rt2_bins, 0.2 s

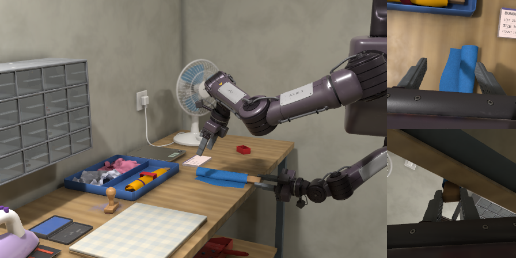R 421 -64 835, 100 -6 0, 5 84 -54, 27. L 616 -25 944, 42 -2 -91, -4 -100 0, 77. Base. Camera 24 1420 1405, 39 -89 -24, -92 -40 -1

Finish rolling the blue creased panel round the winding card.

0 128 130 129 98 131 128 208 128 128 128 128 128 128 76 128 128 128
